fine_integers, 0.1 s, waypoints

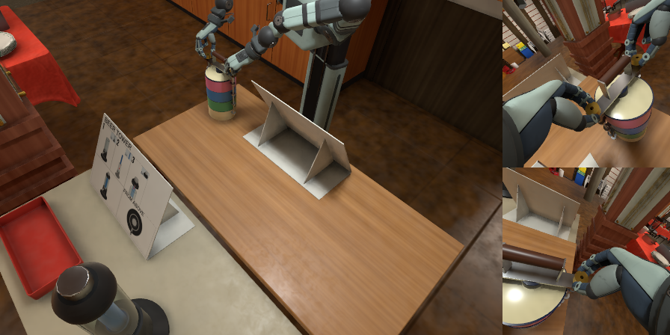R 523 -8 253, 6 37 -93, 99 -15 0, 17, tips 12 23 104, 20 52 106, 5 53 106, -8 35 47. L 481 138 252, -1 -39 -92, -100 2 0, 16, tips 12 -24 104, 20 -53 105, 5 -52 105, -8 -35 48. Base. Camera 929 1106 979, -31 -55 -77, -89 46 2
52298,-830,25256,-21681,-18726,-4248,1673,1246,2340,10438,1976,5240,10554,495,5305,10563,-820,3520,4727,48059,13801,25235,19757,-20263,4063,1556,1196,-2431,10424,2028,-5333,10541,468,-5162,10461,-812,-3455,4751,0,0,0

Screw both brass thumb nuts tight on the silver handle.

52322,-854,25291,-25458,-14244,-5014,177,1380,3674,10082,1901,4619,10357,467,4601,10270,-816,3475,4762,48102,13658,25202,14906,-23630,3190,150,1307,-3820,10030,1894,-4464,10262,495,-4617,10241,-810,-3414,4805,-41,-56,-2
